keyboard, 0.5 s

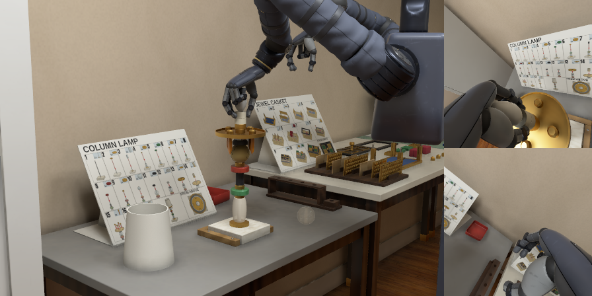R 258 87 1868, 0 100 0, -76 0 65, 50, tips 15 14 124, 24 79 125, 6 79 125, -10 40 67, -21 39 60. L 52 203 1596, 1 100 1, 100 -1 9, 23, tips 15 -26 124, 24 -64 126, 6 -63 125, -11 -43 56, -22 -42 50. Base. Camera 560, 0 19 98, 100 0 0

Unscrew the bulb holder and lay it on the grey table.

L> d1 q52 x15
